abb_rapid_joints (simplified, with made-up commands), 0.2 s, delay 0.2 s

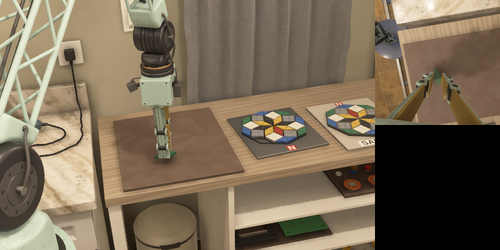R joints -33 39 124 1 17 -108, 554 342 57, 0 0 -100, 64 77 0, 25. Torso joints 151. Camera -43 -733 792, 47 74 -48, 83 -56 -6
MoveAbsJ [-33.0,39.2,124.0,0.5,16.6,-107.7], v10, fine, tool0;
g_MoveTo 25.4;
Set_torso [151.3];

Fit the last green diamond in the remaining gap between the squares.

MoveAbsJ [-27.6,39.4,116.4,0.5,24.1,-102.1], v300, fine, tool0;
g_MoveTo 20.9;
